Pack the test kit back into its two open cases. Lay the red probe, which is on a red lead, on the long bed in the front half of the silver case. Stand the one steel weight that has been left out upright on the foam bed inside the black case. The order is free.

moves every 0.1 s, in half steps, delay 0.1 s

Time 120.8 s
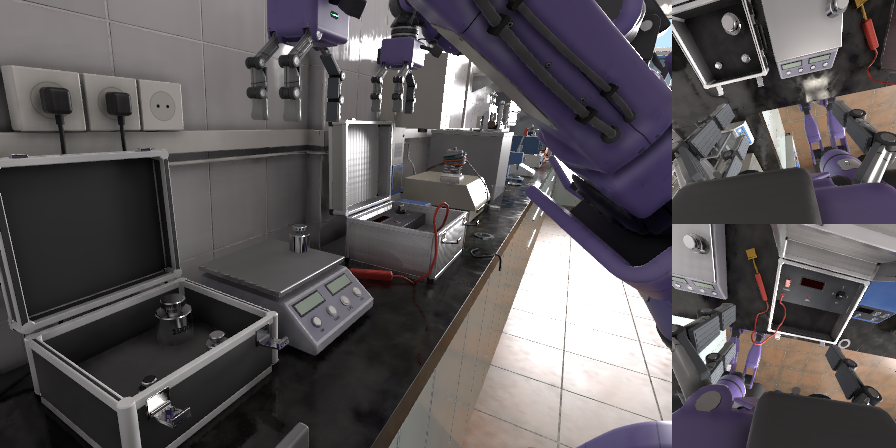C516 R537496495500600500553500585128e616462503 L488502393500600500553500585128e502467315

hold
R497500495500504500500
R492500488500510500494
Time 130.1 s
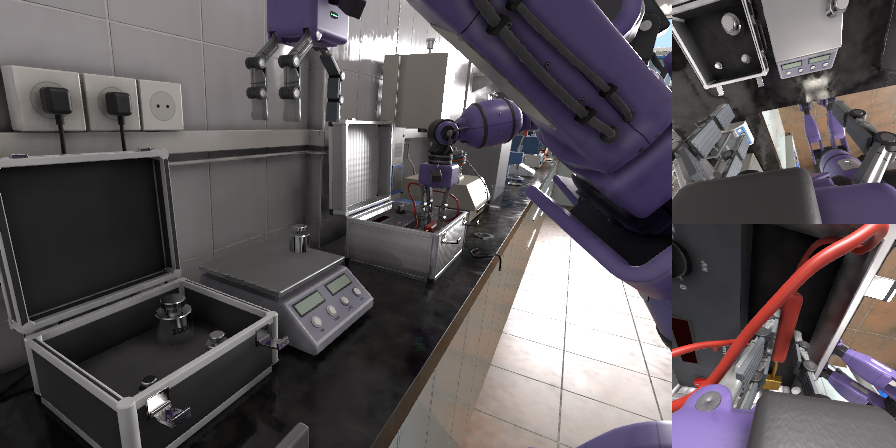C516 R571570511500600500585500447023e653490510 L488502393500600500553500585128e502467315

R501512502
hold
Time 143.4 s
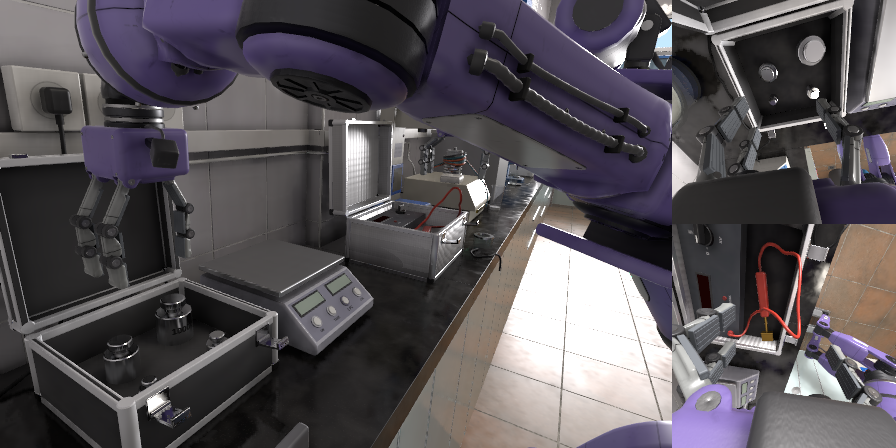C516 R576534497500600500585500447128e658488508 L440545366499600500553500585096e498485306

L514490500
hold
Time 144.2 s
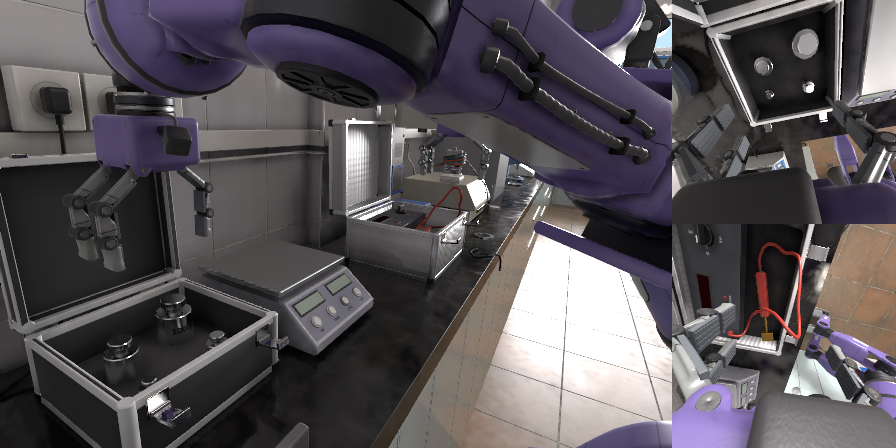C516 R576534497500600500585500447128e658488508 L442542366500600500553500585128e499485304

hold
hold
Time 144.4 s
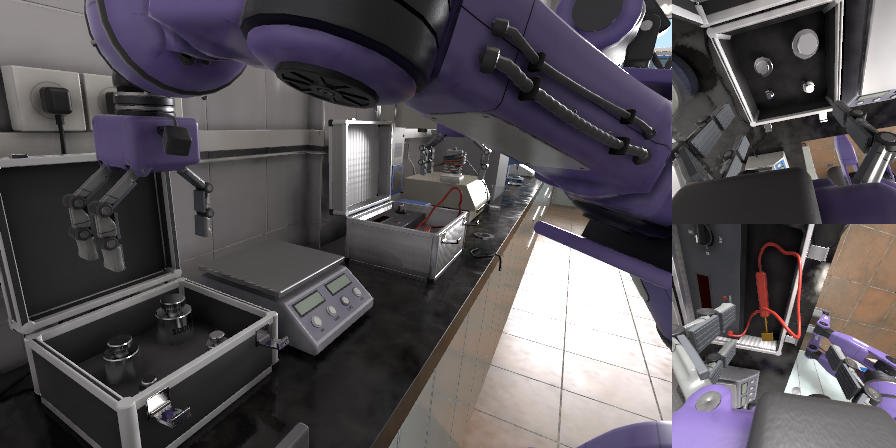C516 R576534497500600500585500447128e658488508 L442542366500600500553500585128e499485304

hold
hold
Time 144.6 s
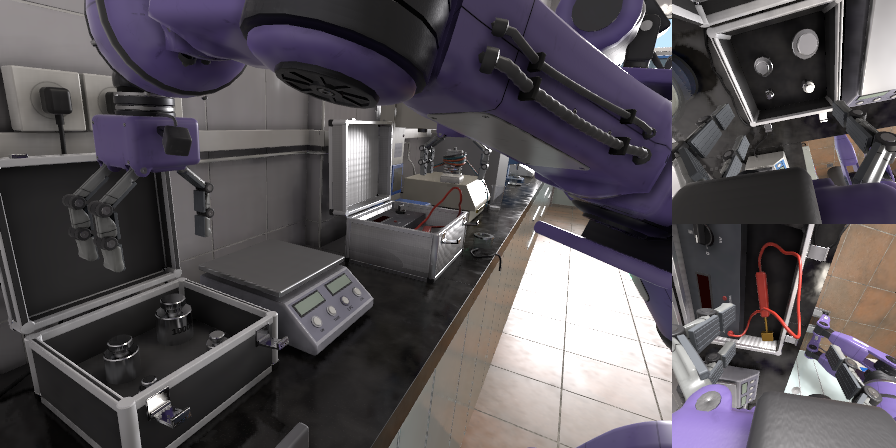C516 R576534497500600500585500447128e658488508 L442542366500600500553500585128e499485304

done
